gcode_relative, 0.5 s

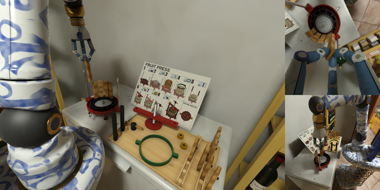R 400 292 321, 3 -4 -100, -45 89 -5, 8, tips 0 -16 146, 8 5 145, -8 5 144. Base. Camera 9 -330 514, 72 48 -50, 58 -81 5

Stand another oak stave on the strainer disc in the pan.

G91 G1 X-0.4 Y0.6 Z-53.4 A0.7 B1.2 C0.1 S0.0
